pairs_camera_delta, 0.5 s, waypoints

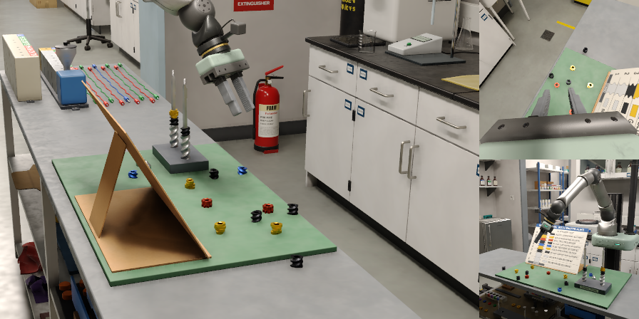R 5 -110 1662, 43 90 -5, -60 24 -77, 35. Base. Camera 661, 1 -95 -32

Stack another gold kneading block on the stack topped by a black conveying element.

position x=+61 y=+166 z=-70 rotation rx=+1.0 ry=-2.3 rz=+0.0 | base forward=+0 left=+0 turn_left=+0.0
